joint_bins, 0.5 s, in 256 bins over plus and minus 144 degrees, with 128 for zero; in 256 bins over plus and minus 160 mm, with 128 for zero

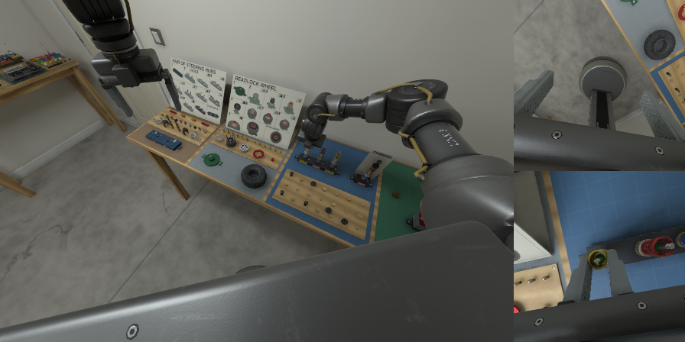R joints 85 34 -113 77 -61 -24 -7, 646 -381 112, 34 -28 -90, -64 -77 0, 21. L joints 130 16 -117 87 -78 39 157, 550 169 460, 0 0 -100, 0 -100 0, 110. Torso joints 902. Base. Camera 121 -14 722, 57 -11 -81, -20 -98 0

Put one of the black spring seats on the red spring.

128 128 128 131 126 127 131 83 128 128 128 128 128 128 128 255 128 128 128 128
